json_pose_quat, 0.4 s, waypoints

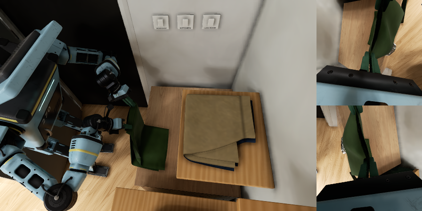R 499 -35 909, 53 29 -80, 83 -1 55, 5. L 496 96 917, 54 -23 -81, -83 0 -55, 4. Base. Camera 795 -425 1817, -15 50 -86, 99 11 -10
{"right": {"position": [0.499, -0.035, 0.909], "rotation": [0.103, 0.645, 0.695, 0.302], "gripper": 0.005}, "left": {"position": [0.496, 0.096, 0.917], "rotation": [0.124, -0.647, 0.698, -0.281], "gripper": 0.004}, "base": [0.000, 0.000, 0.000]}

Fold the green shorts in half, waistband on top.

{"right": {"position": [0.499, -0.035, 0.906], "rotation": [0.100, 0.645, 0.695, 0.302], "gripper": 0.000}, "left": {"position": [0.496, 0.096, 0.913], "rotation": [0.122, -0.647, 0.698, -0.280], "gripper": 0.000}}
